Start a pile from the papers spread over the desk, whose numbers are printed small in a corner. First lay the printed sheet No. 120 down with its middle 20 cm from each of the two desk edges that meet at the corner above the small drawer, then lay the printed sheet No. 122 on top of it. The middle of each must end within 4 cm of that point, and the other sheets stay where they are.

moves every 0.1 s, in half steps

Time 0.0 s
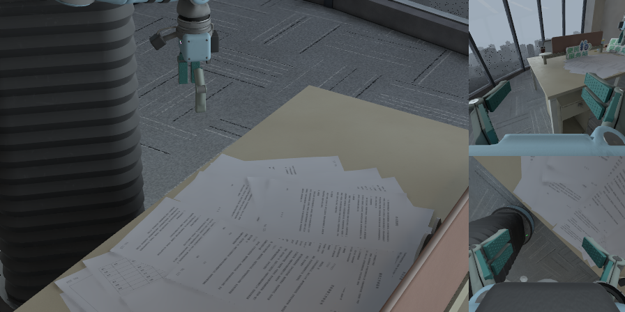C531 R483675605500600500521500402120e434603574 L511668782562507422422511439120e434638791

hold
R504500499499502498500
R511498496500504496500e504486500
R524496490501508493500e504476499
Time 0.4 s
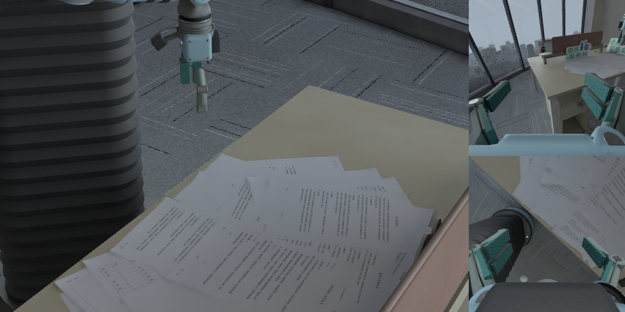C531 R484675605502600500519500402120e434602574 L511668782562507422422511439120e434638791

R536494483501512487500e519452503
R551496477501518482500e514458503
R562496471501522476495e496512500
R568508466502524473500
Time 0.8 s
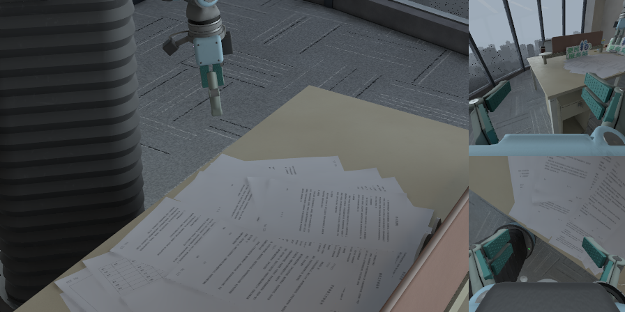C531 R495674599515599500505499400117e435598574 L511668782562507422422511438120e434638791

R572528465501526471489
R569554468502526473500
R562574473501524476492
R555584476497520477500
